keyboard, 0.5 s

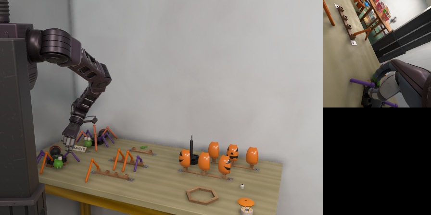R -414 544 1389, -24 97 -1, -5 -3 -100, 27, tips 13 19 104, 19 59 105, 6 59 105, -8 34 54, -18 33 50. Base. Camera 611, 0 24 97, 100 0 0

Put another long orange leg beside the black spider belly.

> d22 r18 s18 k7 e18
